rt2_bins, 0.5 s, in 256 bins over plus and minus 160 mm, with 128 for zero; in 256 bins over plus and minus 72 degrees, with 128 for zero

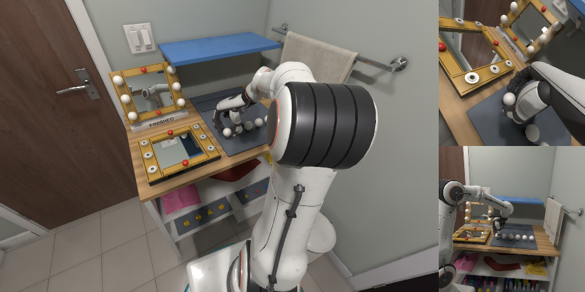R 597 -115 59, 0 0 -100, 84 55 0, 47, tips 21 32 177, 33 101 178, 9 101 178, -14 57 94, -30 56 84. Base. Head -20 45. Camera 18 128 584, 67 -24 -71, -34 -94 0

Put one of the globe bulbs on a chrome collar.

0 128 127 127 128 128 128 205 128 139 128 128 118 128 128 119 128 128 128 128 128 128 128 128 128 128 128 128
